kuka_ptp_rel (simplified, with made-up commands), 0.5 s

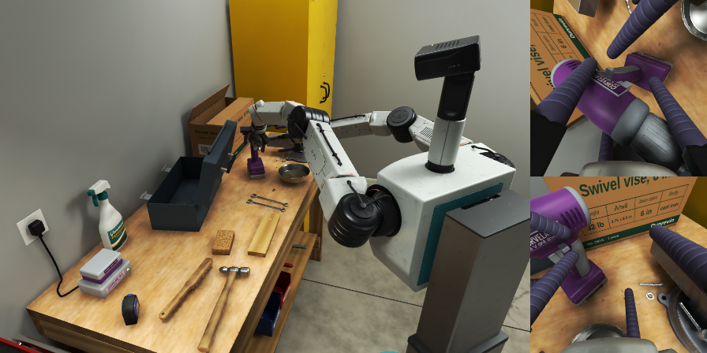R joints 97 8 53 46 7 0 73, 980 14 154, 81 48 -34, 58 -53 62, 116. L joints 115 -13 -16 43 47 -45 102, 946 124 177, 58 -15 -80, -81 -22 -55, 87. Torso joints 773. Camera -500 734 873, 80 -36 -49, -43 -90 -3

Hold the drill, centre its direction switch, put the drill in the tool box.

R: PTP_REL {A1 -0.04, A2 -0.21, A3 -0.13, A4 -0.28, A5 0.10, A6 -0.12, A7 0.11}
L: PTP_REL {A1 -0.02, A2 0.15, A3 0.10, A4 -0.10, A5 0.05, A6 -0.28, A7 0.17}
L: GRIP(65.8)
